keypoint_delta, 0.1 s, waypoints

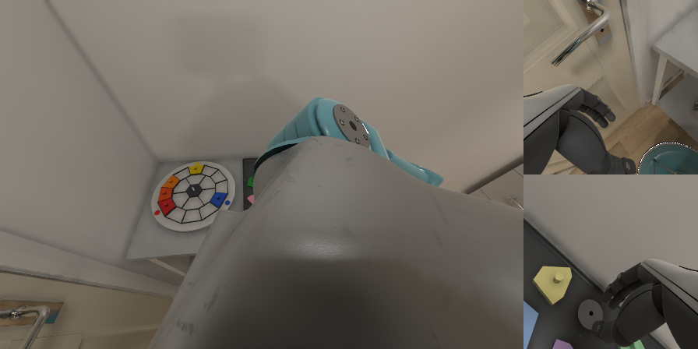R 149 581 554, 0 100 0, -10 0 99, 28, tips 15 25 124, 23 68 125, 6 68 125. L -297 500 -98, 44 88 18, 90 -44 -5, 60, tips 15 -9 124, 21 -84 125, 4 -84 125. Base. Head -73 52. Camera 672, 0 78 62, 100 0 0

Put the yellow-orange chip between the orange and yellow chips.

R594501481504500495501500504t500500500i501499500m500500500 L501500501502499499493502499t500500500i500500500m500500500 B500500501 E502500
